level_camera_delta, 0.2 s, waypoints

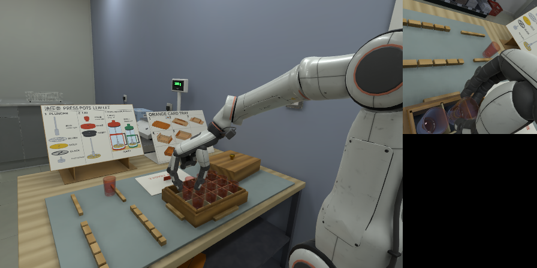R -23 326 645, 0 100 -1, -100 0 7, 35, tips 22 38 177, 33 93 178, 9 95 177, -15 61 79, -31 60 72. Base. Camera 1278, 1 23 97, 100 -6 0

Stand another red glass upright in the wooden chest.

R500513499500500500485t501512498i499493498m500495498r500500500l501500500 B500500500
